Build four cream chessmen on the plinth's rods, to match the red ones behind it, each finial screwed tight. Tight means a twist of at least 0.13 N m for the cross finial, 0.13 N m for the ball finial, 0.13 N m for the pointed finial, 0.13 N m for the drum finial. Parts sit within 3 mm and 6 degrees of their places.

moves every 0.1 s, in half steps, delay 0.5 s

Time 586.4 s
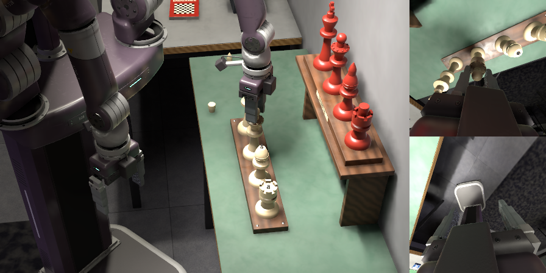C541 R449743478499600500436500423094e430619490 L525752554500600500462500407035e501630564

L497498500498386501500
L497498500498390501500
L498498501499404498500
L498498501499426498465
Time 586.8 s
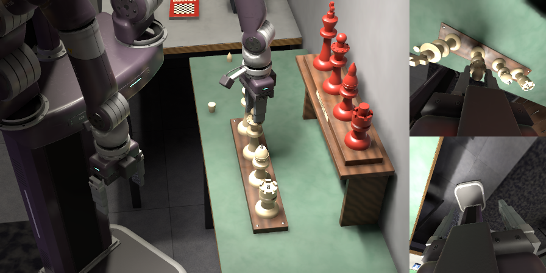C541 R449743478499600500436500423094e430619490 L525752554500600500547501412035e501630564

L497498500500458500500
hold
hold
L497498500500500500500
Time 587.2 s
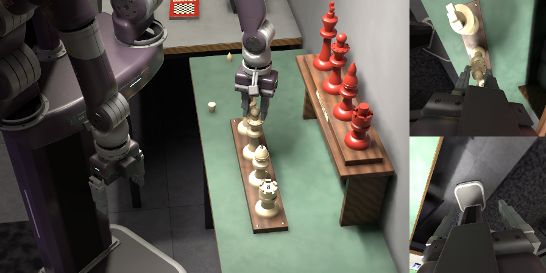C541 R449743478499600500436500423094e430619490 L525752554500600500597500475035e501630565

hold
hold
L497498500500528500500
L497500500500556500500
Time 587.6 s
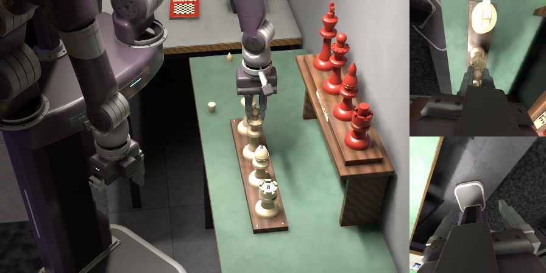C541 R449743478499600500436500423094e430619490 L526752554500600500600500502022e501630565

L497500500500580500500
L497500500500596500500
L497500500502604499500
L497500500502604499500
L497500500500606500500
L497500500501600502500
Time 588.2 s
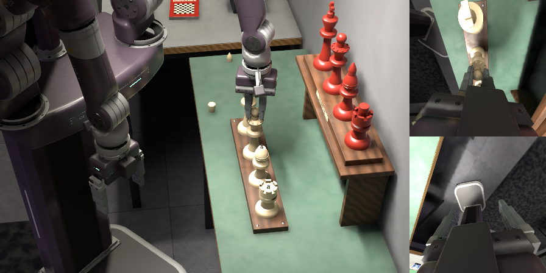C541 R449742478499600500436500423094e430619490 L526752554500600500597500474022e501630565

L497500500500576500500
L497500500500550500500
L497500500500538500500
L497500500500534500500
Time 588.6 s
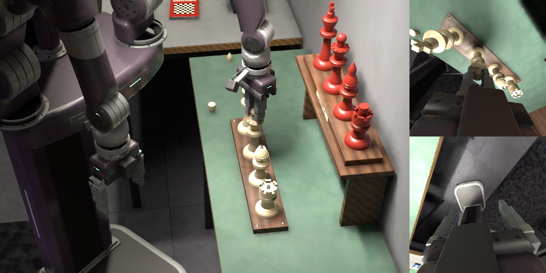C541 R449743478499600500436500423094e430619490 L525752554500600500551500414022e501630565

L497500500502534499500
L497500500502540499500
L497500500500564500500
L497500500500590500500
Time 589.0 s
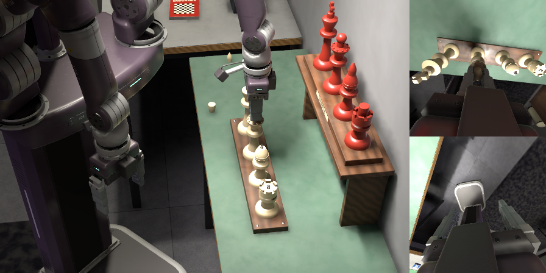C541 R449743478499600500436500423094e430619490 L525752554500600500501500400022e501630565

L497500500502602499500
L497500500502600499500
L497500500502576499500
L497500500500550500500
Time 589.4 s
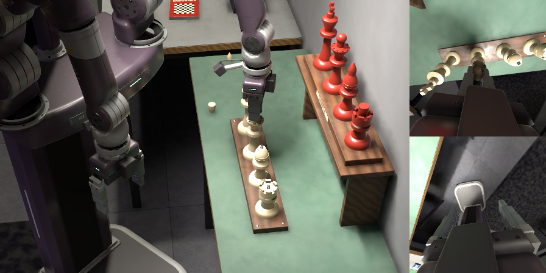C541 R449743478499600500436500423094e430619490 L525752554500600500470500404022e501630565

L497500500500538500500
L497500500500534500500
L497500500500534500500
L497500500500538500500
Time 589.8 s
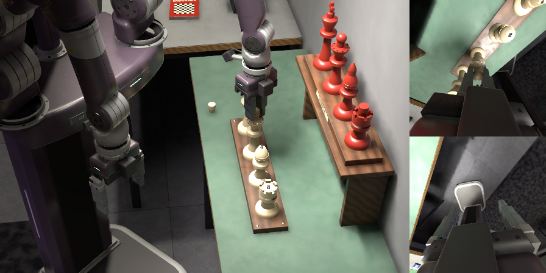C541 R449743478499600500436500423094e430619490 L525752555500600500412500452022e501630565

L497500500502564499500
L497500500502586499500
L496500498500574500500
L496500498500550500500
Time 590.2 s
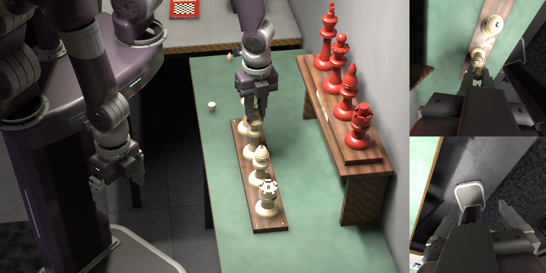C541 R449743478499600500436500423094e430619490 L525752555500600500403500474022e501630565

L496500498500538500500
L497498500500486500500
hold
hold
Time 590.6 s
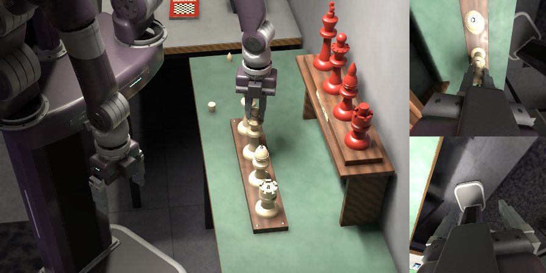C541 R449743478499600500436500423094e430619490 L526752555500600500403500524022e501630565

hold
hold
L497498500500514500500
L497498500500530500500
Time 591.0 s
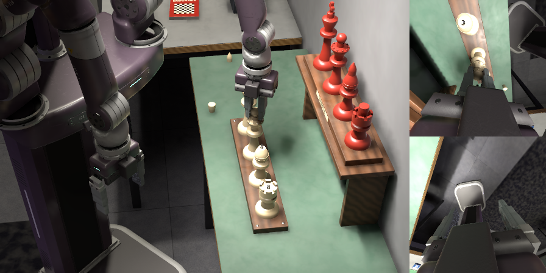C541 R449743478499600500436500423094e430619490 L526752555500600500405500531022e501630565

L497498500500536500500
L497498500500536500500
L497498500500534500500
L497498500500534500500
L497498500500526500500
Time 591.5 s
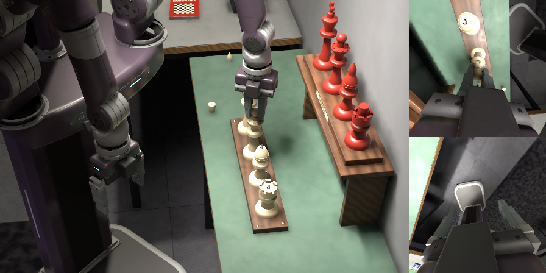C541 R449743478499600500436500423094e430619490 L526752555500600500406500534022e501630565

L498498501500516500500
L498498501500514500500
L498498501500514500500
L498498501499512498500
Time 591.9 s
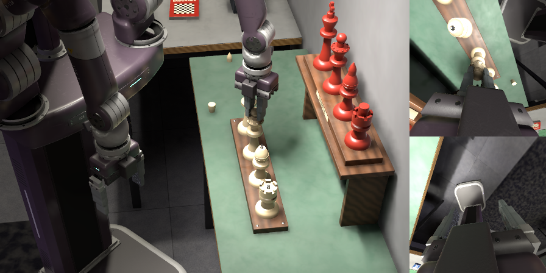C541 R449743478499600500436500423094e430619490 L526752554500600500420500560022e501630565

L497498500499512498500
L497498500500512500500
L497498500500514500500
L498498501500514500500
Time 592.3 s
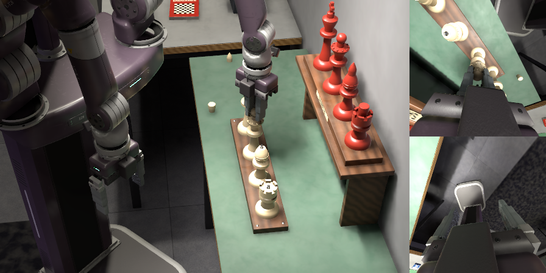C541 R449743478499600500436500423094e430619490 L526752554500600500428500570022e502630565

L498498501500512500500
L498498501500512500500
L498498501502514499500
L498498501502514499500
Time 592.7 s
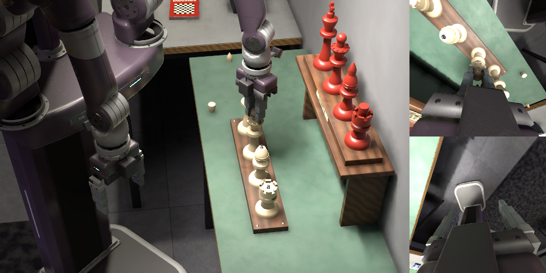C541 R449743478499600500436500423094e430619490 L526752554500600500434500575022e501630565

L498498501500512500500
L497498500500512500500
L497498500500514500500
L498498501500514500500
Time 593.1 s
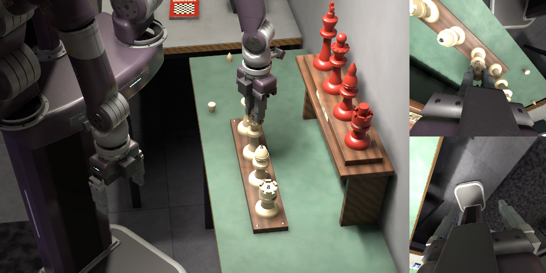C541 R449743478499600500436500423094e430619490 L525752554500600500441500580022e502630565

L498498501500512500500
hold
hold
L497498500500502500517
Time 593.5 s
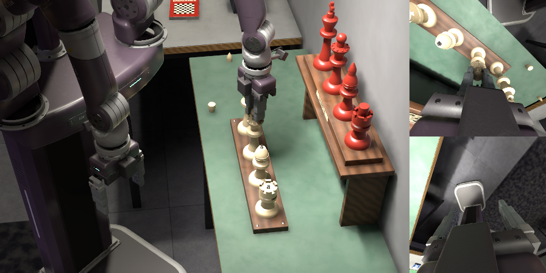C541 R449743478499600500436500423094e430619490 L526752554500600500448500585022e501630565

hold
hold
L498498501
L498494501
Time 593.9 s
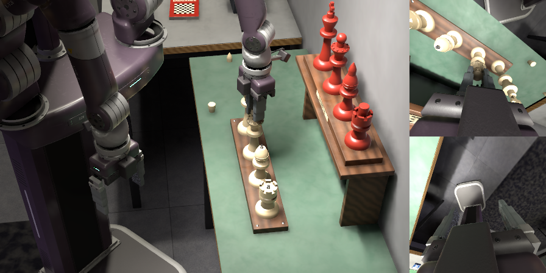C541 R449743478499600500436500423094e430619490 L526752554500600500454500589022e501630565

L497472502
L496448505500498500500
L495426516500494500500
L494414532500490500500
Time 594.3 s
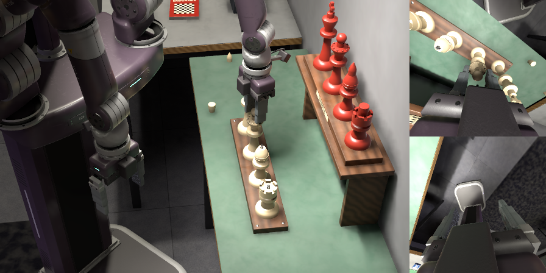C541 R449743478499600500436500423094e430619490 L525752554500600500455500589039e501630564

L490424553500480500500
L489444574500470500500
L485478595501460502500
L484504611501450502500
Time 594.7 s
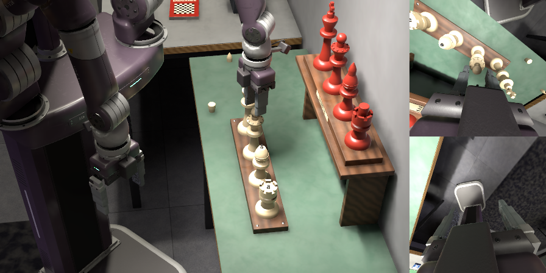C541 R449743478499600500436500423094e430619490 L525745555500600500454500589039e498626566

L483526622501444502500
L481538626501442502500
L480544627503440500500
L480546627504440499500
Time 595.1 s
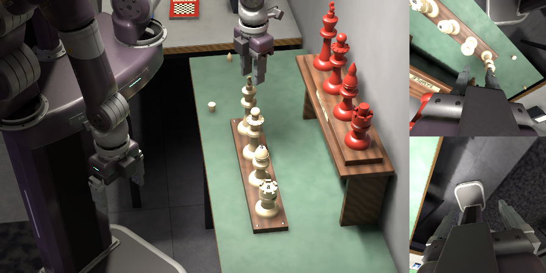C541 R449743478499600500436500423094e430619490 L524731568501600499440501580039e486616576

L481544626504442499500
L480544624504444502503
L480544627504448502500
L480546627504450499500
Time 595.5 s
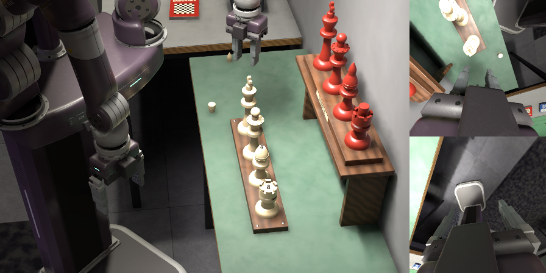C541 R449743478499600500436500423094e430619490 L521737594500600498412501548039e488617588

L480546627504454499500
L480546624503458500500
L479550623503462500500
L481556619504464502500
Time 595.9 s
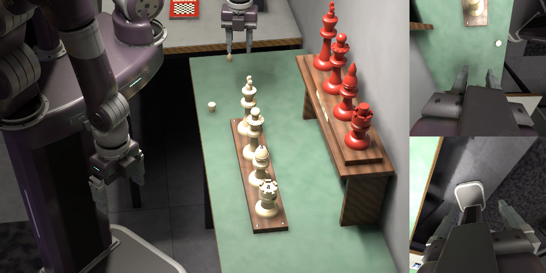C541 R449742478500600500436500423094e430619490 L518747620500600498400500508042e493624605

L483566609504470502500
L484572591504476499500
L487564558504484499500
L492550529
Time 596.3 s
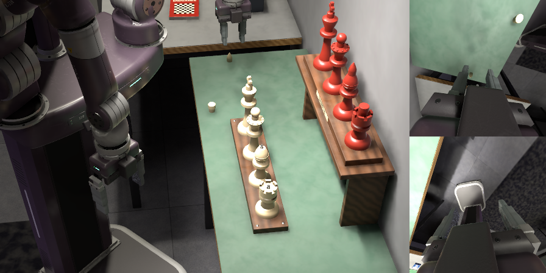C541 R449742479500600500436500423094e430619490 L515757647500600498403500475042e494635624

L497526510
hold
hold
hold
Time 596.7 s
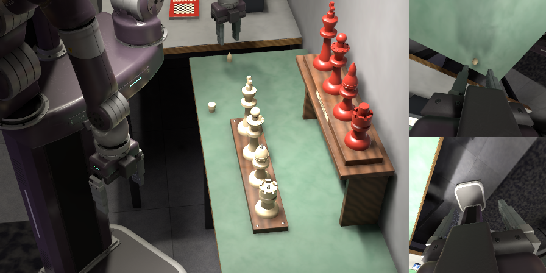C541 R449742479500600500436500423094e430619490 L512772669500600499410499456042e493651640

hold
hold
hold
L500498497
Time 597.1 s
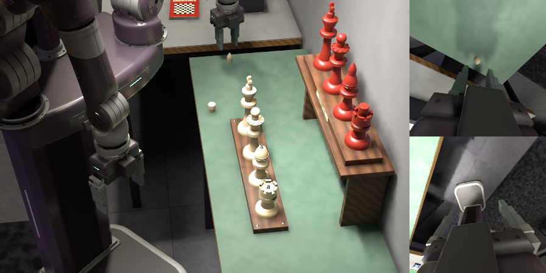C541 R449742478499600500436500423094e430619490 L512777671500600500411500455042e493658643

hold
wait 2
L504516492
L509534488
L509546488
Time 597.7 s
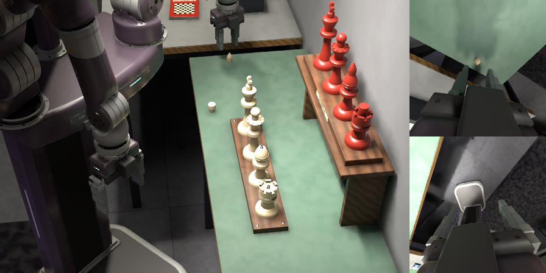C541 R449742479499600500436500423094e430619490 L512777671500600500411500455042e493658643

L505546494
L502534496
L499520498
hold
hold
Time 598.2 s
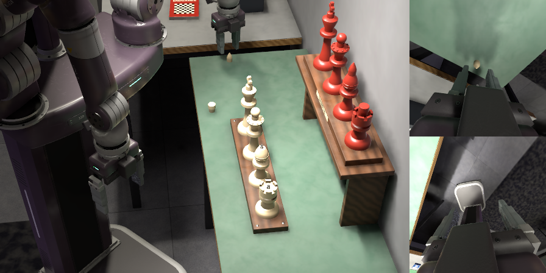C541 R449742479500600500436500423094e430619490 L513781669500600500411500455042e495661643

L499498498
L499498498500500500469
hold
L499498498
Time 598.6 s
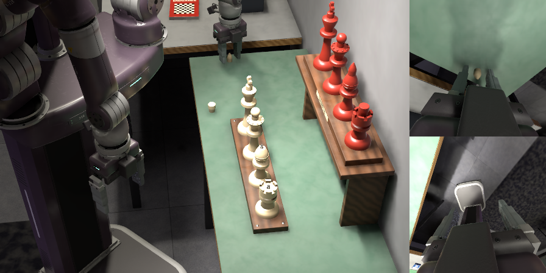C541 R449742479499600500436500423094e430619490 L514789669500600500411500455042e497668644

hold
hold
L499498498500500500493
L499498498500500500504
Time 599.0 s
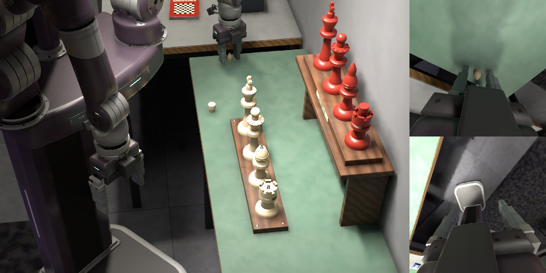C541 R449742479499600500436500423094e430619490 L513789669500600500411500455041e496668644

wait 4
L498476497
L497450492
L496426478500498500500
L493414462500490500500
L489418443497460500500
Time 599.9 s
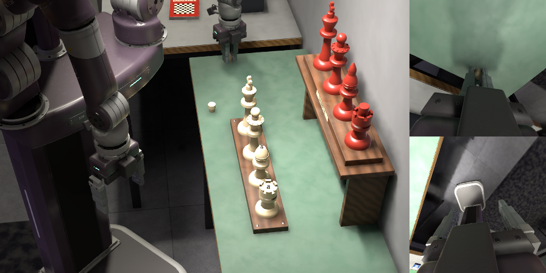C541 R449742479499600500436500423094e430619490 L513789668500600500411500455017e497668644

L485432428497430500500
L482444415497416500500
L481456403497414500500
L479466395497414500500
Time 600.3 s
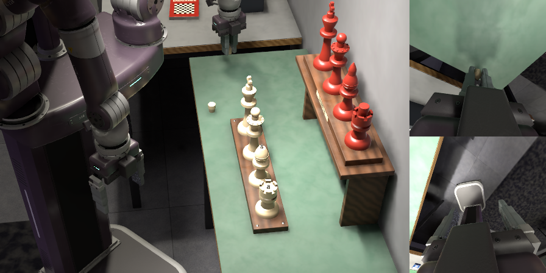C541 R449742479499600500436500423094e430619490 L513777665500600501412501453017e495659641

L478472390496414501500
L479474385496414501500
L480474379497414500500
Re502500499 L483474377497422500500e489472410
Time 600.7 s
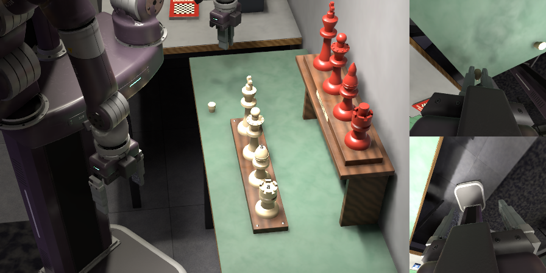C541 R449742479499600500436500423094e430619490 L509764650501600501445501416017e493642631

Re503500498 L489474375497428500500e472478395
L497474378497440500500e480478402
L503474389497452500500e489478417
Re497500500 L513476396497456500500e491482423
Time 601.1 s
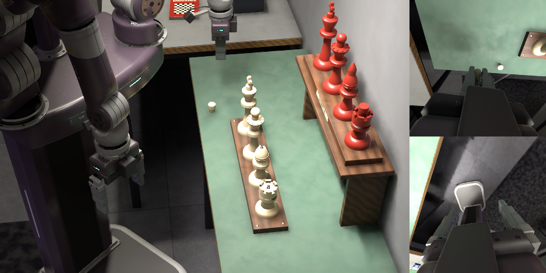C541 R449742479499600500436500423094e430619490 L505758626500600501506501400017e493633618

L520478398497456500500
L526476394496454501500
L534476390496448501500
L542474384497438500500
